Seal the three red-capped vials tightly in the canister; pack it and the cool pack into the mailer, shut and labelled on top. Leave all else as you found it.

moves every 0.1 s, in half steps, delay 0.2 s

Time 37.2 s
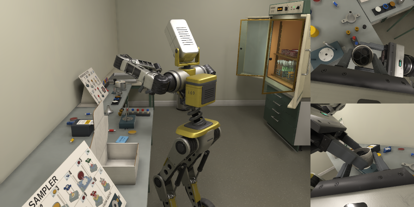C517 R475618711435500424424500565057e580632736 L476617714454579539565500576057e449555647

R500500500500500500490
hold
hold
hold
hold
L500500500500500500523
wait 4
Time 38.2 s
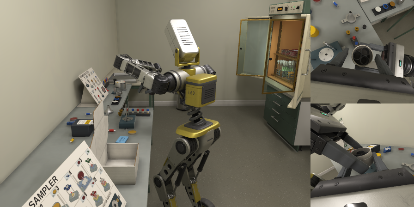C517 R475618711435500424424500565057e580632736 L476617715454579539565500576080e449555647

hold
L510482491
L520464482
L526444478
L528434477
L531426476
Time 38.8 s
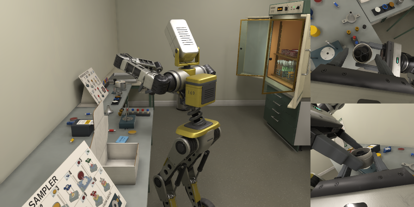C517 R475618711435500424424500565057e580632736 L478613713454579540565500576080e449553646

L529428475
L519454484
Le507486494
hold
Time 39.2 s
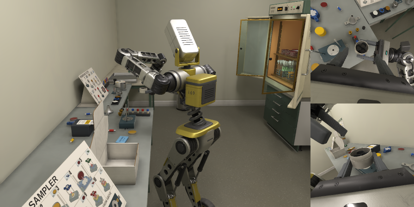C517 R475618711435500424424500565057e580632736 L484598707454579540565500576080e452545643

hold
B499500499
L500500500 B496500492
B491500479
